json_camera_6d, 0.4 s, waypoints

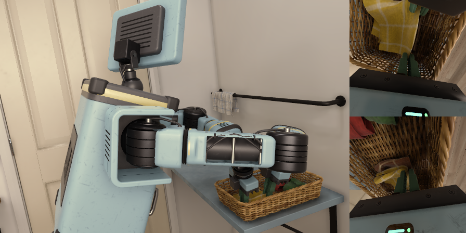R 344 283 1038, -13 93 33, 33 36 -87, 9. L 249 302 1004, 14 89 43, 35 36 -86, 5. Base. Camera 1352, -13 -98 -17
{"right": {"position": [0.344, 0.283, 1.038], "rotation": [0.934, -0.002, 0.356, 0.333, 0.357, -0.873], "gripper": 0.009}, "left": {"position": [0.249, 0.302, 1.004], "rotation": [0.926, -0.275, 0.258, 0.349, 0.364, -0.863], "gripper": 0.005}, "base": [0.000, 0.000, 0.000]}

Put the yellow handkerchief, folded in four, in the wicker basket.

{"right": {"position": [0.348, 0.275, 1.023], "rotation": [0.935, 0.003, 0.354, 0.332, 0.339, -0.880], "gripper": 0.029}, "left": {"position": [0.253, 0.295, 0.989], "rotation": [0.927, -0.266, 0.264, 0.347, 0.340, -0.874], "gripper": 0.029}, "base": [0.000, 0.000, 0.000]}
